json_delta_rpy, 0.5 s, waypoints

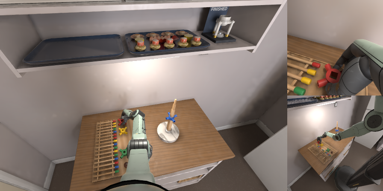R 782 43 43, -1 48 -88, 100 2 0, 21, tips 19 27 148, 20 82 150, 8 52 84, -13 48 75. Base. Head -11 43. Camera 112 -16 948, 72 -14 -68, -19 -98 0

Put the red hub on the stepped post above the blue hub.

{"arm": {"position": {"x": -6.6, "y": -36.5, "z": 70.8}, "rotation": {"roll": 0.6, "pitch": 1.7, "yaw": -4.9}, "grip": 0.05, "thumb": {"thumb_x": 0.3, "thumb_y": 10.1, "thumb_z": -1.8}, "index": {"index_x": 1.2, "index_y": -9.9, "index_z": -1.7}, "middle": {"middle_x": 0.1, "middle_y": 0.0, "middle_z": -6.7}, "ring": {"ring_x": 0.0, "ring_y": 1.3, "ring_z": -4.9}}, "base": {"forward": 0.1, "left": 0.0, "turn_left": 0.0}}
